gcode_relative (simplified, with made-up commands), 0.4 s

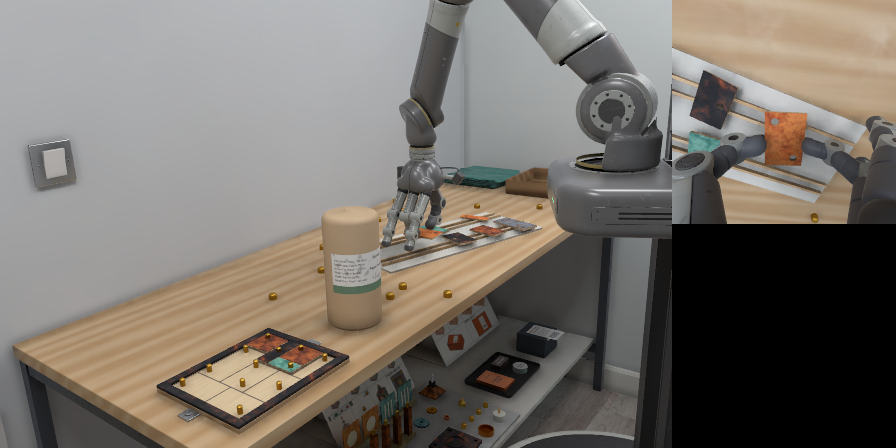R 427 -239 59, 0 0 -100, 42 91 0, 42, tips 0 -33 158, 30 110 168, 0 32 161, -30 110 168. Base. Camera 268 1203 510, 24 -93 -28, -97 -23 -5

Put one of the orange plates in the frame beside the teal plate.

G91 G1 X60.0 Y70.1 Z43.3 A0.0 B-0.1 C0.0 S26.8
